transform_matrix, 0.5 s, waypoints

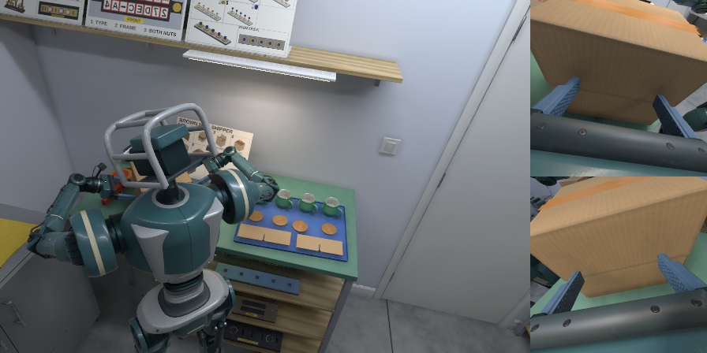R 500 -267 144, 10 91 -41, 99 -11 0, 110. L 535 7 145, -10 -91 -41, -99 11 -1, 109. Base. Camera -686 234 1104, 64 -50 -59, -55 -83 10
right matrix: 0.047 0.994 0.096 0.500 0.405 -0.107 0.908 -0.267 0.913 -0.004 -0.408 0.144; gripper: 0.110
left matrix: -0.051 -0.994 -0.096 0.535 -0.405 0.109 -0.908 0.007 0.913 -0.008 -0.408 0.145; gripper: 0.109
base: 0.000 0.000 0.000

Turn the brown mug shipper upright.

right matrix: 0.036 0.997 0.072 0.508 0.406 -0.080 0.910 -0.239 0.913 -0.004 -0.408 0.144
left matrix: -0.038 -0.996 -0.076 0.529 -0.404 0.085 -0.911 -0.019 0.914 -0.004 -0.406 0.145
